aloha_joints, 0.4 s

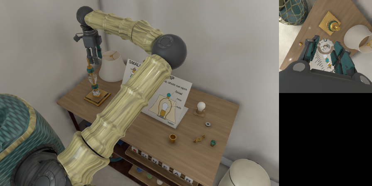R joints 115 15 83 100 114 86 -31, 633 146 333, -1 -1 -100, 92 39 -1, 46. Torso joints 561. Base. Camera 30 -544 943, 58 40 -71, 54 -84 -3
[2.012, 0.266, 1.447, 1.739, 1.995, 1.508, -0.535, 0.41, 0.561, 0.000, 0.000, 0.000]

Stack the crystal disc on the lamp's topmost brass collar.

[2.031, 0.216, 1.456, 1.680, 2.011, 1.519, -0.501, 0.32, 0.561, 0.000, 0.000, 0.000]
